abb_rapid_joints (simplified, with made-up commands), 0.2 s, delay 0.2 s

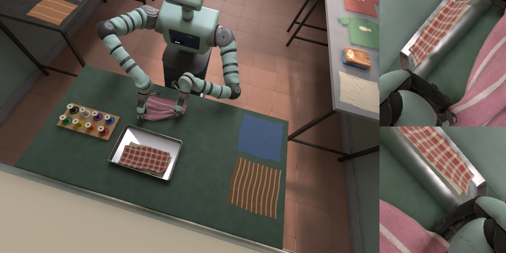R joints 121 49 -111 99 -135 62 -103, 633 -94 807, 2 0 -100, 100 -2 2, 29, tips 13 18 105, 18 60 105, 3 60 105. L joints 71 42 -44 115 76 -121 107, 565 91 820, 2 1 -100, -100 2 -2, 0, tips 15 -36 102, 19 -47 105, 7 -44 103. Torso joints 119. Base. Camera 1061 224 1754, -42 -4 -91, -27 96 8
T_ROB_R: MoveAbsJ [120.5,48.9,-111.0,98.5,-135.5,61.6,-103.3], v10, fine, tool0;
T_ROB_R: g_MoveTo 28.9;
T_ROB_R: Set_thumb [12.6,18.5,104.6];
T_ROB_R: Set_index [17.6,59.9,105.0];
T_ROB_R: Set_middle [3.1,59.9,104.9];
T_ROB_L: MoveAbsJ [70.8,41.7,-43.8,114.7,76.1,-121.2,106.9], v10, fine, tool0;
T_ROB_L: g_MoveTo 0.0;
T_ROB_L: Set_thumb [14.5,-36.4,102.0];
T_ROB_L: Set_index [18.8,-47.1,105.1];
T_ROB_L: Set_middle [6.9,-43.8,103.3];
Set_torso [119.2];
Set_base [0.0,0.0,0.0];

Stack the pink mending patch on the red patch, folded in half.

T_ROB_R: MoveAbsJ [123.3,50.4,-111.1,101.8,-135.6,64.0,-103.0], v80, fine, tool0;
T_ROB_R: g_MoveTo 38.7;
T_ROB_R: Set_thumb [12.6,12.3,104.6];
T_ROB_R: Set_index [17.6,66.2,105.1];
T_ROB_R: Set_middle [3.1,66.2,104.9];
T_ROB_L: Set_thumb [18.3,-67.0,82.0];
T_ROB_L: Set_index [15.5,-22.1,91.0];
T_ROB_L: Set_middle [4.3,-35.2,98.4];
Set_base [-0.1,0.0,0.0];
